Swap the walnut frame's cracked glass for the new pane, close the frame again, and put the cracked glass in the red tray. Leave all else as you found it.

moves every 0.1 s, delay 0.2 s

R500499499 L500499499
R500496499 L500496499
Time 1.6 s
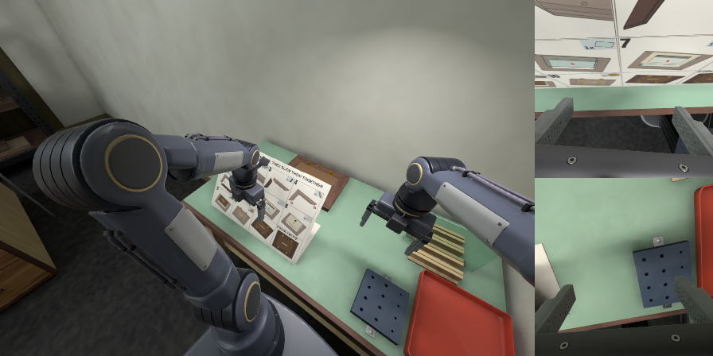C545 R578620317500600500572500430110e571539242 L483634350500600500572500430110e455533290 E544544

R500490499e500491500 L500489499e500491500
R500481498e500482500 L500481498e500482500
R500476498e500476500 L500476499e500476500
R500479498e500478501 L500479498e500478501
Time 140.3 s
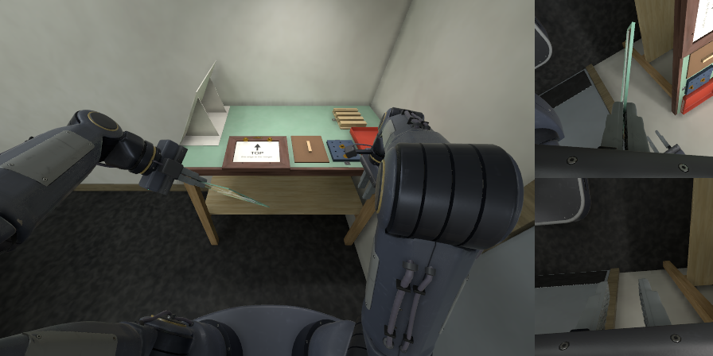C546 R573615347500600500500500600032e540534280 L455591335556579524533452581002e440529246 E500546

R493503498500512500500 L439498490492491515500e500500508
R491505498500517500500 L440497490491489515500e497500508
R489505497500519500500 L441496488491488514500e495500508
R489506497500520500500 L445494487491487513500e495500508
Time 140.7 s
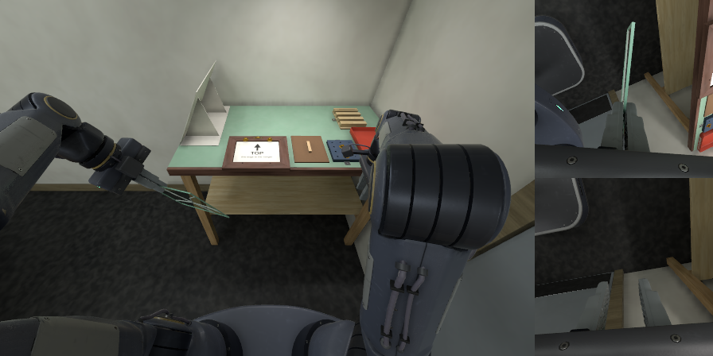C546 R571616347500600500513500599032e538535280 L430590330536591518533469589002e441529248 E500546

R489506497500520500500 L448493487492486513500e494501507
R489506497500521500500 L450492486492485513500
R489506497500520500500 L453491484491485512500
R489506498500520500500e481506503 L455490482491485511500
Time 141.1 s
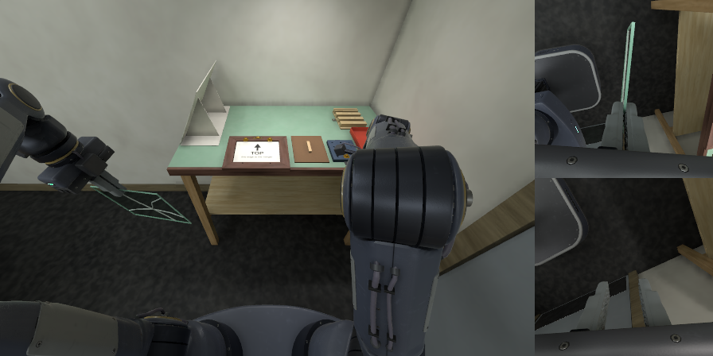C546 R567619346500600500540500592032e531536281 L408589325517598511520485597002e439529251 E500546

R489506497500520500500e480507504 L460490483492486510500
R489506497500520500500e482507503 L476493489495491506500
R489506497500520500500e483508502 L491496495
R490506497500520500500e483508502
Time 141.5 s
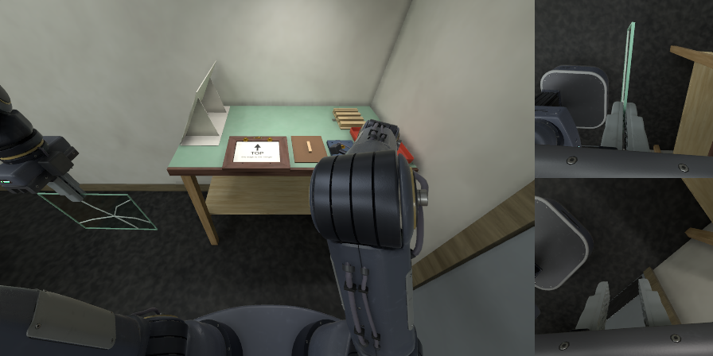C546 R562622345500600500565500576032e524539282 L391585319501600501501499600002e436530254 E500546

R490506498500520500500e483508502
R490506498500520501500e484508502
R490507497500520501500e483509502
R489506497500520500500
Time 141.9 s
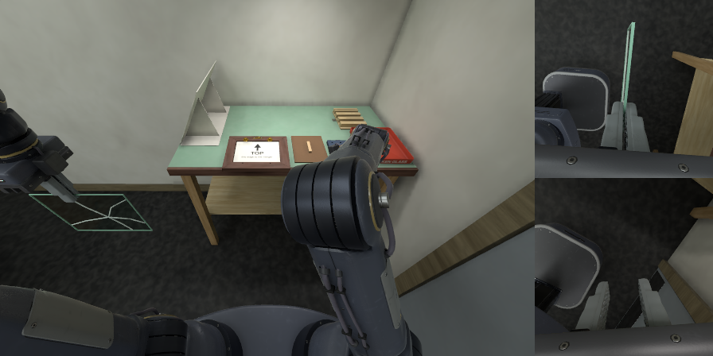C546 R558624345501600500584500555032e517542283 L390585318500600500500500600002e434530254 E500546

R489506497500520500500
R489506497500521500500
R490506497500520500500
R489506497500520500500e483512501
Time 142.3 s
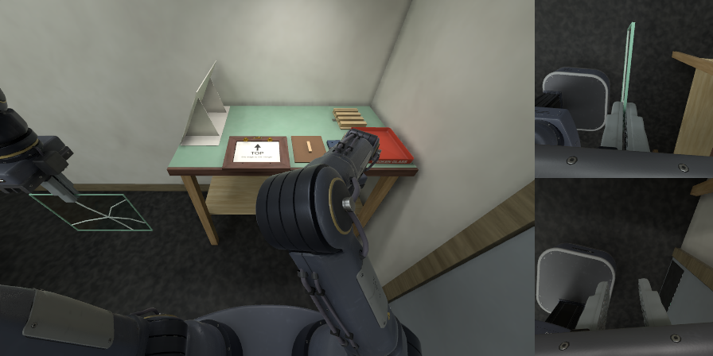C546 R553627344500600500596500529032e510546283 L390585318500600500500500600002e435530254 E500546

R490505497501518500500e484512501
R494504498501512500500
hold
R501500499500501501500
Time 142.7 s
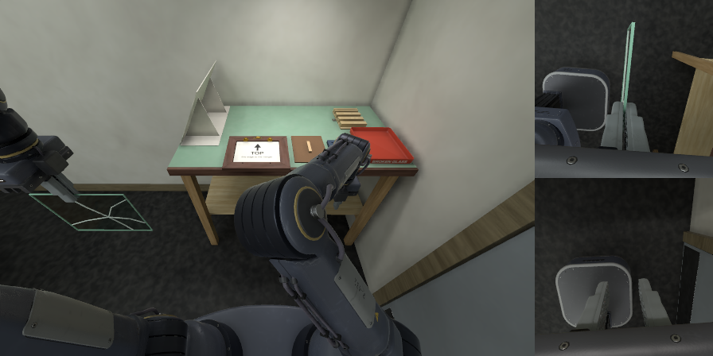C546 R549630343501600500600499502032e503550283 L390585318500600500500500600002e435530254 E500546

hold
hold
hold
L502498498
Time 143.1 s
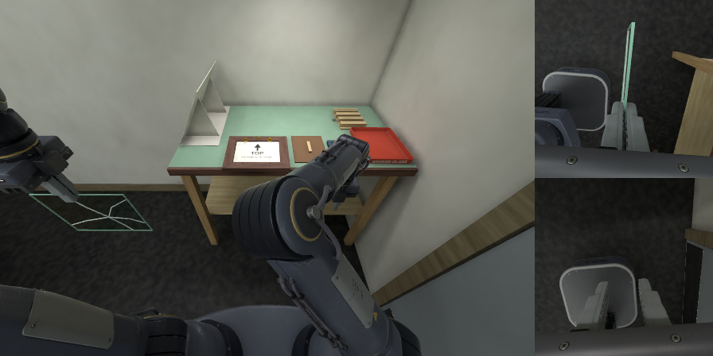C546 R548630343500600500600500500032e503551283 L390585318500600500500500600002e435530254 E500546

R502499499 L503499498
hold
hold
hold
hold
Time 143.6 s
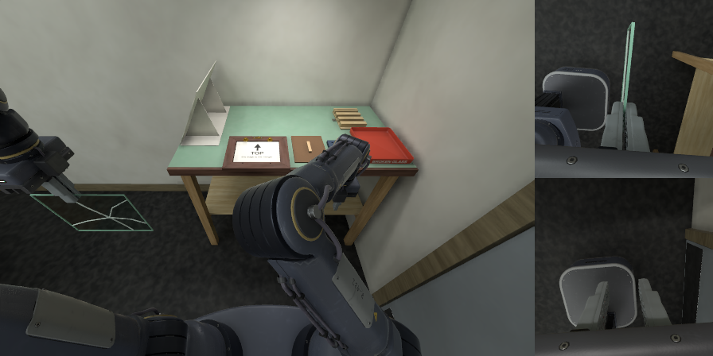C546 R549630343500600500600500500032e503550283 L390585318500600500500500600002e435530254 E500546

L501498499 B505500500
B514500500
B526499500
B536499500
B545499500
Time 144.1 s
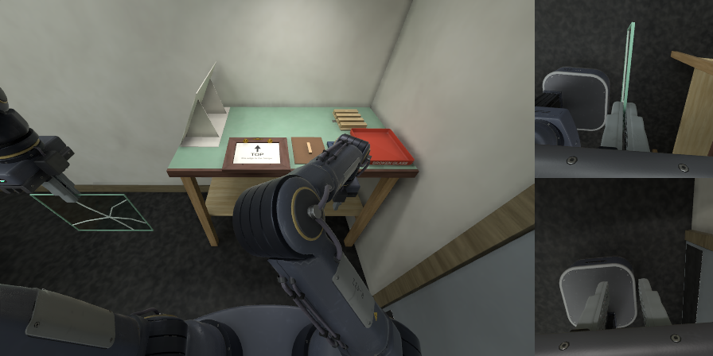C546 R549629344500600501600500500032e503550283 L390585319500600500500500600002e435530254 E500546

B553499500
B561498500
B566498499
B570498499
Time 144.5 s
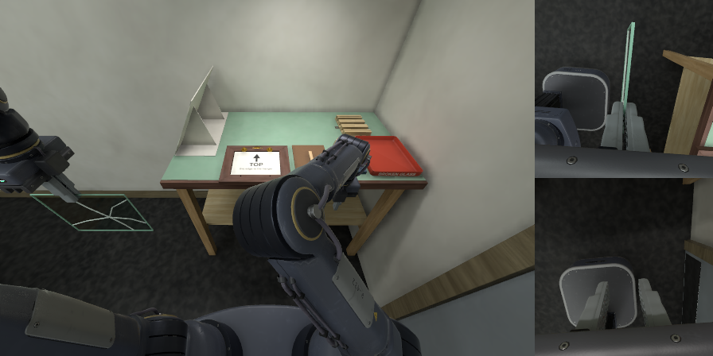C546 R549630344500600500600500500032e503550281 L390585318500600500500500600002e435530252 E500546

B573498500
B572498500
B571498500
B569498500
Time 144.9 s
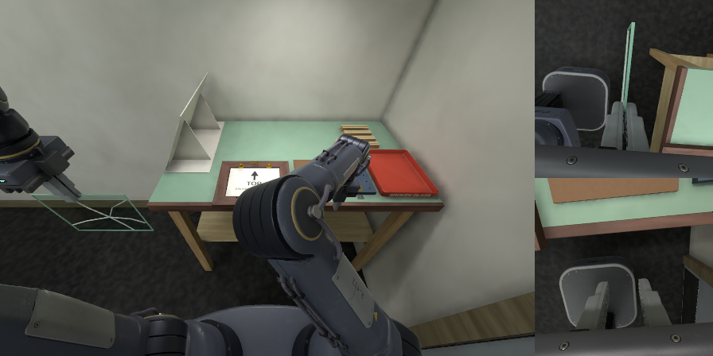C546 R549630343500600500600500500032e503550279 L390585318500600500500500600002e435530250 E500546

B564498500
B558499499
B549499499
B542499500
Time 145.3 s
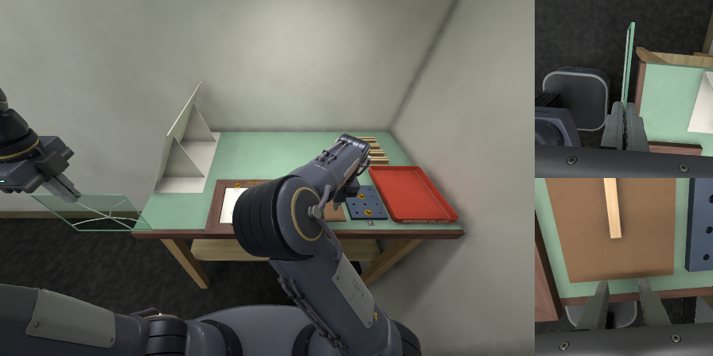C546 R549630343500600500600500500032e503550280 L390585318500600500500500600002e435530251 E500546

B532499500
B521499500
B510500500
hold
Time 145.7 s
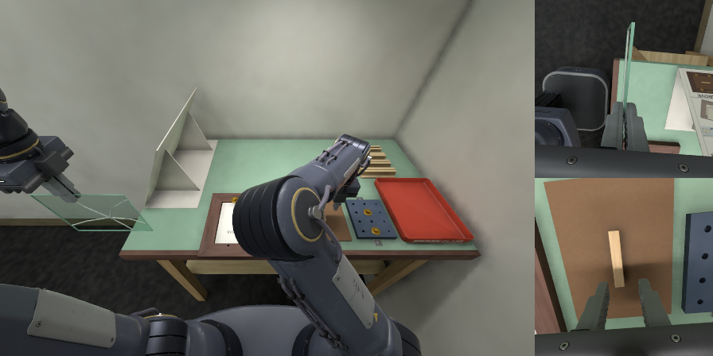C546 R549630343500600500600500500032e503550281 L390585318500600500500500600002e436530252 E500546

hold
hold
hold
hold
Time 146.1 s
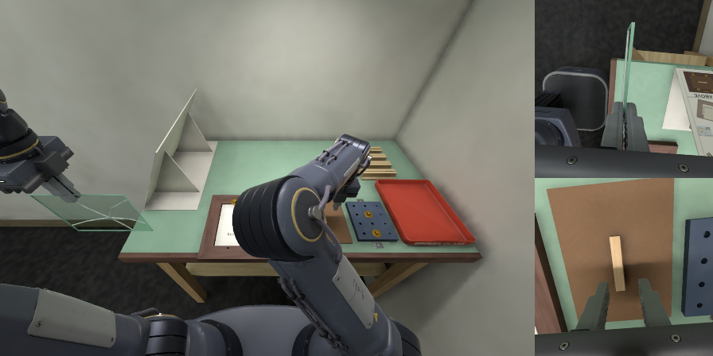C546 R549630343500600500600500500032e503550283 L390585318500600500500500600002e436530254 E500546

R501500499
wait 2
R499508502
R497517505
R496521505
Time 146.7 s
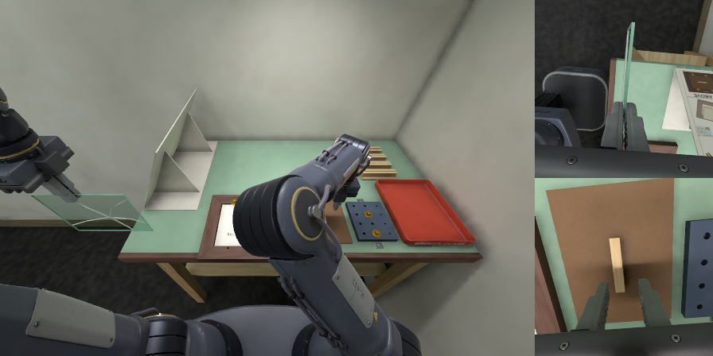C546 R549630343500600500600500500032e503550283 L390585318500600500500500600002e435530254 E500546

R497519503
R499516501
R500514501e497507507
R500512500
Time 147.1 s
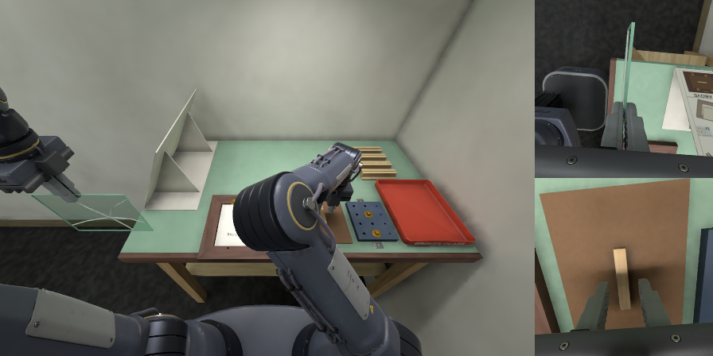C546 R547638345500600500600500500032e502553287 L390585318500600500500500600002e435530254 E500546

R500510499
R501505499
hold
hold
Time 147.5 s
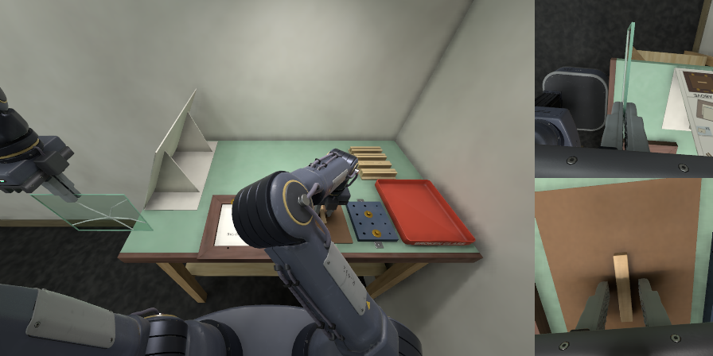C546 R547643346500600500600500500032e501555289 L390585318500600500500500600002e435530254 E500546

hold
R500499499500499500468
hold
R501500499500500500500
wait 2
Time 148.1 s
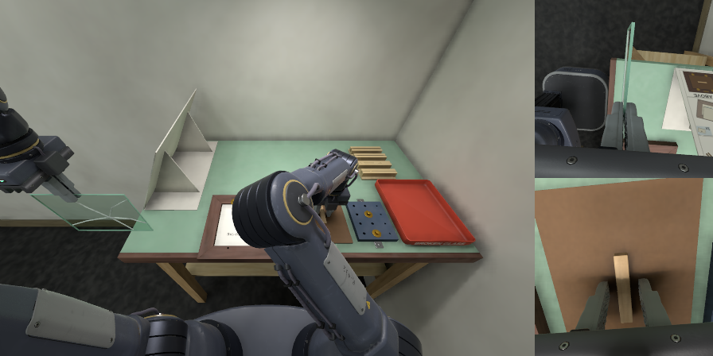C546 R547643346500600500600500501032e501555289 L390585318500600500500500600002e435530254 E500546

hold
hold
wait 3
R501489497
R500478495500498500500
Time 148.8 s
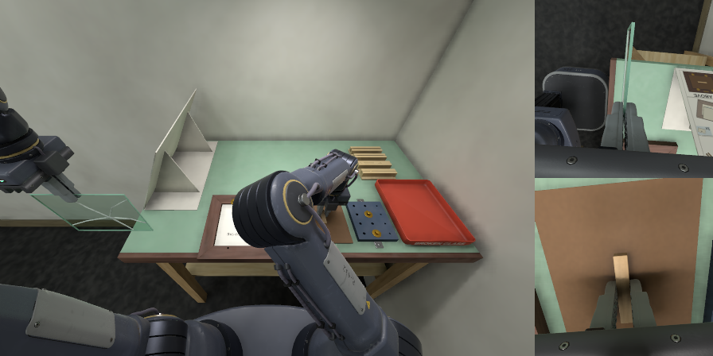C546 R547643346500600500600500500014e501555289 L390585318500600500500500600002e435530254 E500546

R496474494500495501500e501490485
R491478492500491501500e499492484
R484486492499486500500
R477493492499482500500
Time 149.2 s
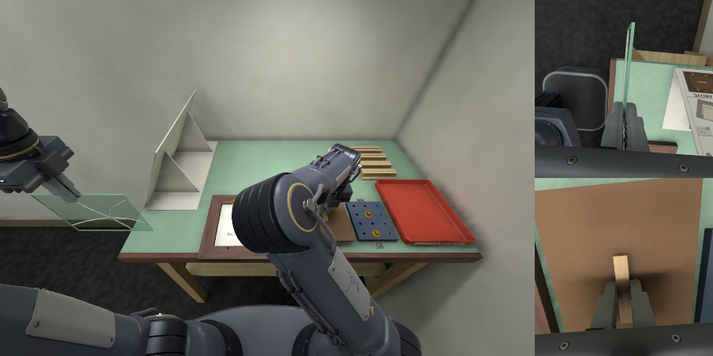C546 R546637344500600500600500503014e502552285 L390585318500600500500500600002e435530254 E500546

R474498493499481501500
R474498493500481501500
R474498493500481501500
R473498492499480501500e496497485
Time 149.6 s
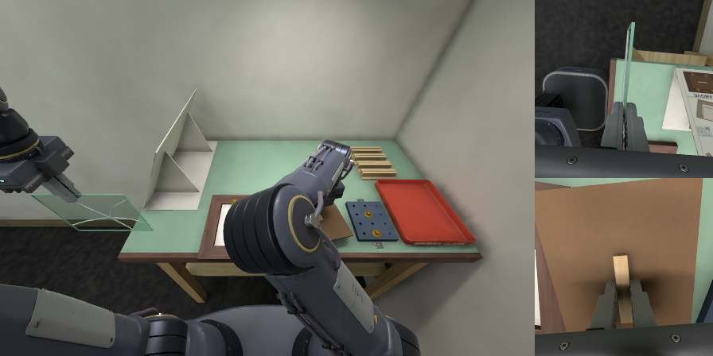C546 R538633342499600499597501526014e501549278 L390585318500600500500500600002e435530254 E500546

R474498493499481501500e496499488
R473498493499481501500
R473499493500480501500
R473498492500480501500
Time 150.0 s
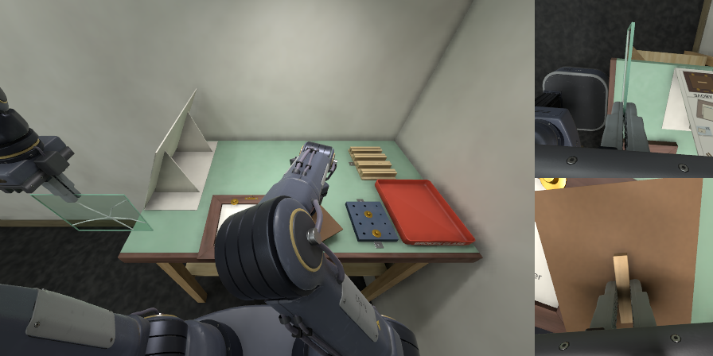C546 R527633339499600498586502551014e500548272 L390585318500600500500500600002e435530254 E500546

R474498492499480501500
R474498493499481501500e498499491
R474498493499481501500e497500492
R473498493500480501500e498500492
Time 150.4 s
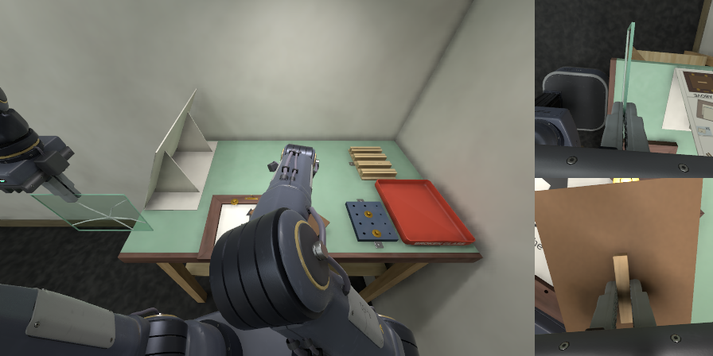C546 R515632336499600496568504573014e500546267 L390585318500600500500500600002e435530254 E500546

R474498493500480501500
R474498493500481501500
R475498493499481501500
R473498492499481501500
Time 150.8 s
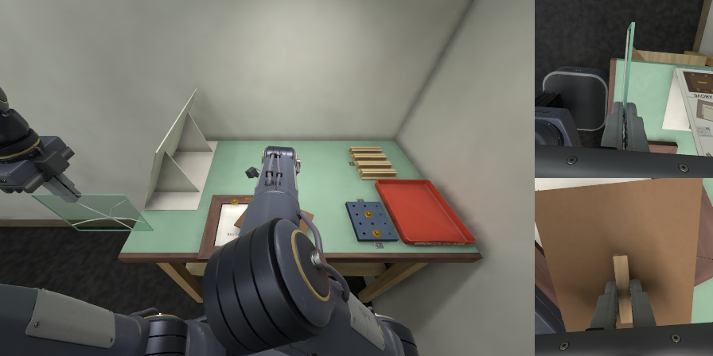C546 R504632334499600495545505589014e500546263 L390585318500600500500500600002e435530254 E500546

R474499492499481501500e497502496
R475499493500482501500e496503497
R479502495500484501500e496503500
R484505497500488501500e496503502
